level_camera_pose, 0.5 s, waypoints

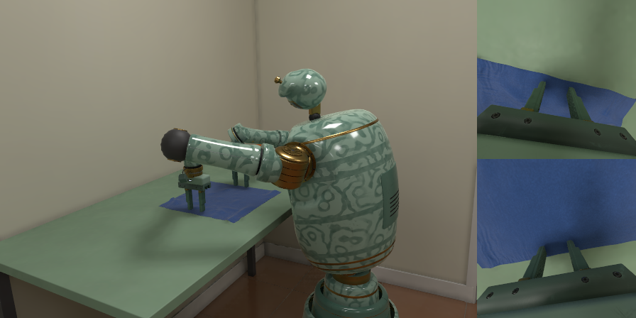R -14 528 1693, 1 100 1, -85 0 53, 42. L -177 528 1434, 1 100 0, -85 1 52, 42. Base. Camera 548, -1 24 97, 100 5 0
R496632673501600501415500553042 L456632608501600500415501552042 B500500500

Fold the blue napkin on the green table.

R497634673 L456634608501600500415501552042
